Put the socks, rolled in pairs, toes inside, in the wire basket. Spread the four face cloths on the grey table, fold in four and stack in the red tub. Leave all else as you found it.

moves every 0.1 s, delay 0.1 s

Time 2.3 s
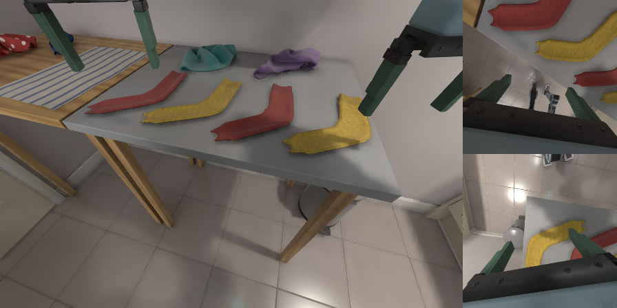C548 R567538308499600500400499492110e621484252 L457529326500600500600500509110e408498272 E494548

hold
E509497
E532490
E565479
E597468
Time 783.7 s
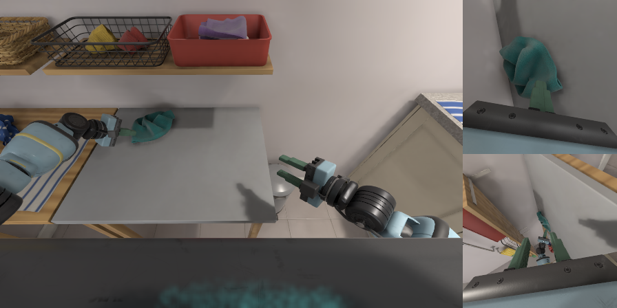C552 R538604323434528569501593463040e625600228 L400636388541571558459571442000e387576282 E500552

hold
R500500500500500500500
hold
L500500500
hold
L500501500
L500502500
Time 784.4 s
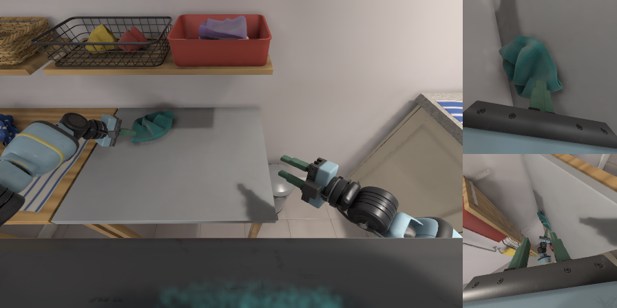C552 R539604323434528569500593462040e626600227 L400636388541570558459571443000e387576282 E500552

L500504500
L501504500
L501505500
L500505501
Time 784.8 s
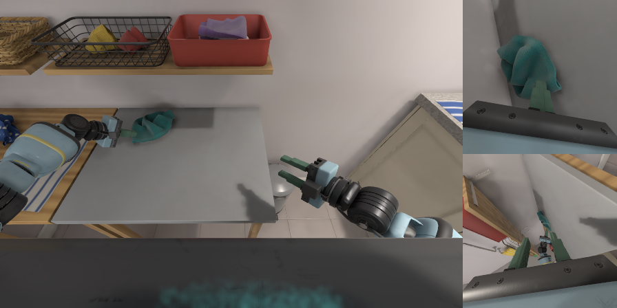C552 R539604323434528569500593462040e626600227 L400638388541571558459571442000e388577283 E500552

L499505501
L500505500
L500506500499501500500
L500506500
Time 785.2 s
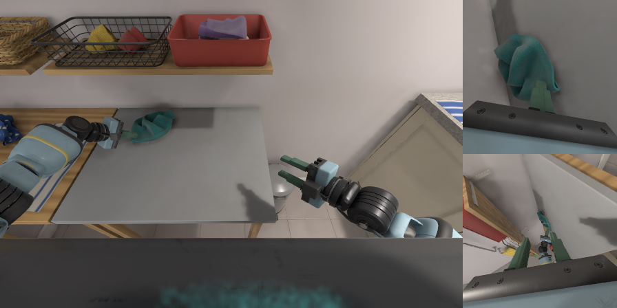C552 R539604323434528569500593462040e626600227 L400640388541570558459571443000e390578284 E500552

L500505500500500500500
L500507500
L500500500
hold
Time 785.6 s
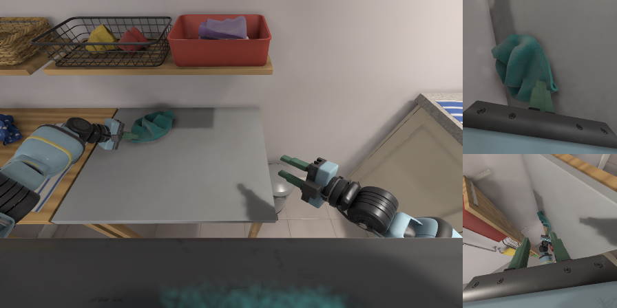C552 R539604323434528569500593462040e626600228 L399642388542570558459571443000e392579285 E500552

hold
hold
hold
hold
hold
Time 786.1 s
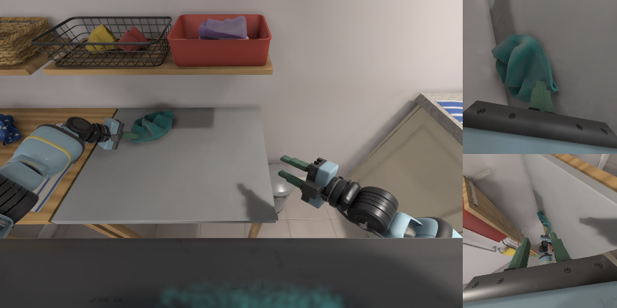C552 R539604323434528569500593462040e626600228 L400641388541571557459571442000e391578285 E500552

hold
L501501499
L502501497
L503501495
L503501494
L504501493
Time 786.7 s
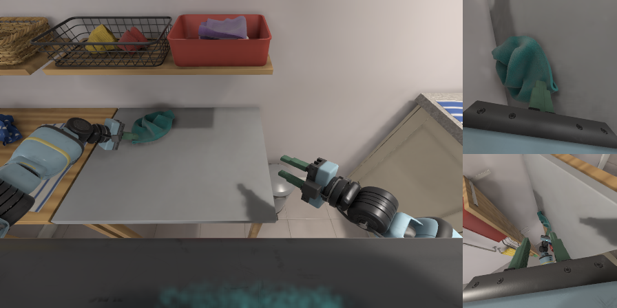C552 R539604323434528569500593462040e626600227 L400641387541571558459571442000e389578283 E500552

L504501492
L505501491
L506501490
L507501489
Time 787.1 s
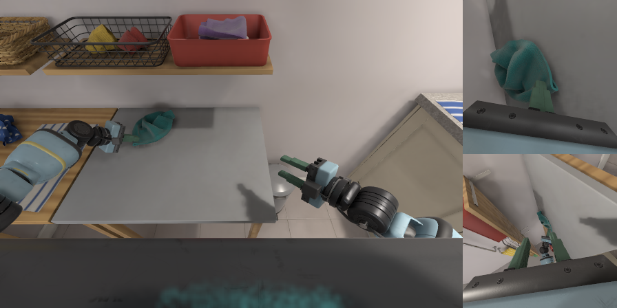C552 R539604323434528569500593462040e626600227 L402641384541571558459571442000e385579279 E500552

L507501488
L508501487
L508501486
L509501485
